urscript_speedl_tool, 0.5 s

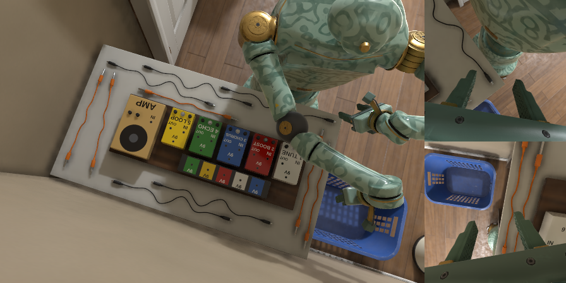R 432 977 -10, 2 100 -9, -100 1 -6, 58. L 458 973 272, -19 87 46, 91 -1 41, 58. Base. Camera 1944, 0 98 17, 100 0 0

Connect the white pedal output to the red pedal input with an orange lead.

speedl(in_tool([0.000, 0.000, 0.000, 0.00, 0.00, 0.00]), a=5) # right
rq_move(121) # right
speedl(in_tool([0.000, 0.000, 0.000, 0.00, 0.00, 0.00]), a=5) # left
rq_move(121) # left
set_base([-0.015, 0.062, -0.383])
